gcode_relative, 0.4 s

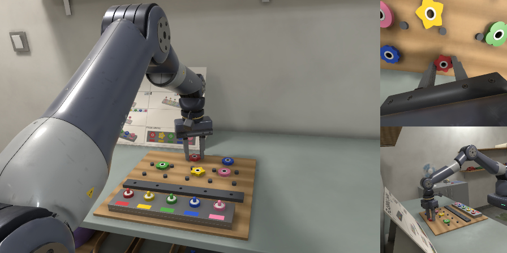R 688 -11 24, 1 0 -100, -41 91 0, 36. Base. Camera -50 -216 417, 90 26 -36, 26 -96 -5

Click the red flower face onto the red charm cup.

G91 G1 X-0.1 Y-0.5 Z3.8 A0.0 B0.0 C0.0 S0.9
